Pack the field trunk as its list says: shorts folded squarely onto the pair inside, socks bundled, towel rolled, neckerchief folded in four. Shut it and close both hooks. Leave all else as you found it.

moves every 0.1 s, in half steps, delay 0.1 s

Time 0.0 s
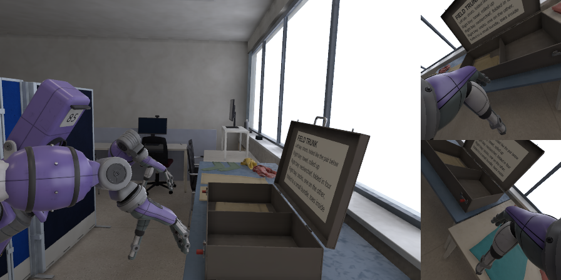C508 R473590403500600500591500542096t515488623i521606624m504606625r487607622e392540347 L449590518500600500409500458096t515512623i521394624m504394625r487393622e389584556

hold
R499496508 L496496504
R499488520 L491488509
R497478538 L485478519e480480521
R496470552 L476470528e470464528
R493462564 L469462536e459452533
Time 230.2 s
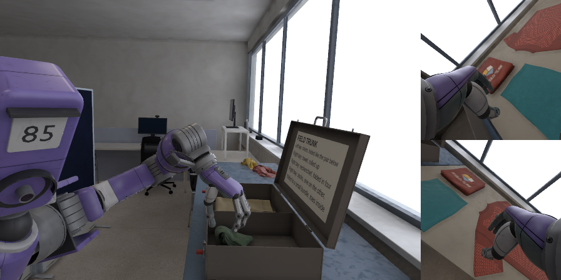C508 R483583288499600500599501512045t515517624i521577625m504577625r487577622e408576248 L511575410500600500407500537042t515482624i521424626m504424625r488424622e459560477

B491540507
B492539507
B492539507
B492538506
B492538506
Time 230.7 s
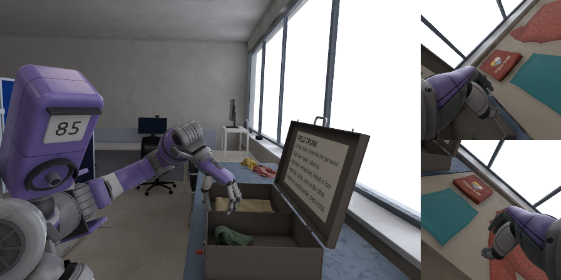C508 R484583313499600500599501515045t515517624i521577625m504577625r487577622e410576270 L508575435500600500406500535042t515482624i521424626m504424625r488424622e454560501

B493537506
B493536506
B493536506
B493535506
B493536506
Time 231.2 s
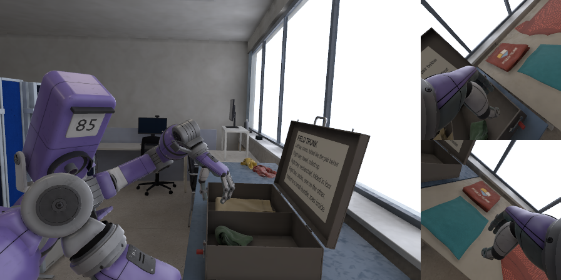C508 R484583335499600500599501517045t515517624i521577625m504577625r487577622e411576291 L505575457500600500405500533042t515482624i521424626m504424625r488424622e450560523

B493534506
B493533506
B493532505
B493532505
B494531505
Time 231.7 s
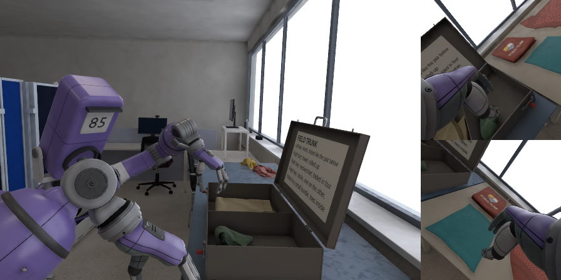C508 R483583355499600500598501519045t515517624i521577625m504577625r487577622e411576310 L502575478500600500405500531042t515482624i521424626m504424625r488424622e446560543

B494530505
B494529505
B494529505
B494528505
B495527505
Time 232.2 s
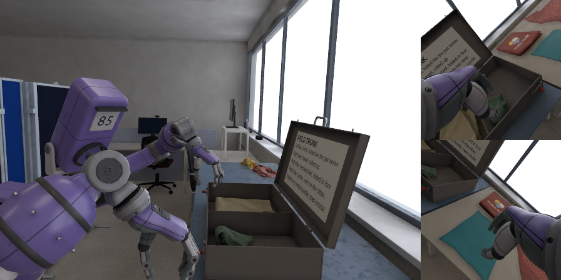C508 R482583373499600500598501521045t515517624i521577625m504577625r487577622e411576327 L499575496500600500404500529042t515482624i521424626m504424625r488424622e441560560

B495525504
B495525504
B495524504
B495523504
B496522504
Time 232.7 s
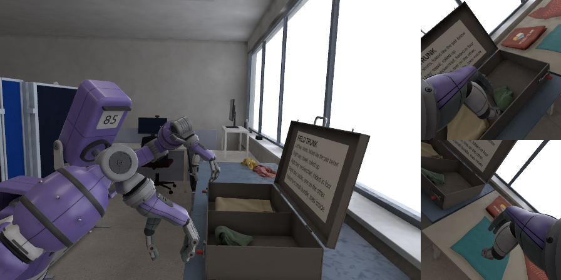C508 R482583388499600500597501522045t515517624i521577625m504577625r487577622e411576341 L496575512500600500404500527042t515482624i521424626m504424625r488424622e437560575

B496521504
B496519503
B496518503
B496517503
B497517503
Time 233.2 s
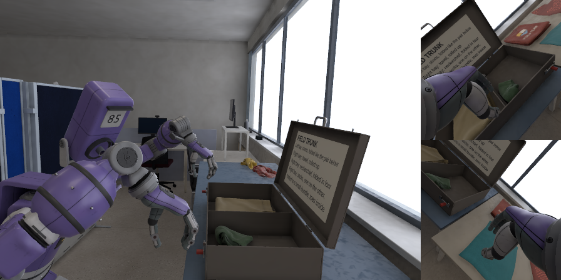C508 R481583400499600500597501524045t515517624i521577625m504577625r487577622e411576352 L494575524500600500403500526042t515482624i521424626m504424625r488424622e434560587

B497516502
B497514502
B497513502
B498512502
B498511502
